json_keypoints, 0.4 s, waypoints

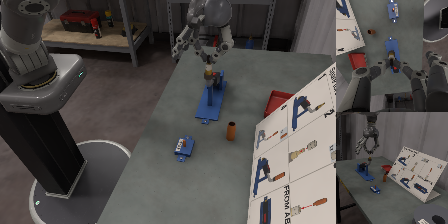R 664 27 238, 0 0 -100, -94 34 0, 4, tips 0 -15 175, 30 97 176, 0 12 178, -30 95 176. Camera 708 -630 629, -21 71 -68, 98 19 -9
{"arm": {"points": [664.0, 26.6, 357.9, 675.1, 22.7, 237.9, 652.8, 30.6, 237.9], "thumb": [0.0, -15.2, 174.9], "index": [30.3, 97.0, 175.8], "middle": [0.0, 11.8, 177.9], "ring": [-30.3, 94.7, 175.7]}}

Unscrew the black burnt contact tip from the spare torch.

{"arm": {"points": [664.7, 25.9, 358.6, 675.1, 12.4, 238.6, 653.9, 39.1, 238.6], "thumb": [0.0, -21.0, 175.1], "index": [30.3, 102.3, 172.9], "middle": [0.0, 18.7, 177.7], "ring": [-30.3, 100.8, 172.7]}}
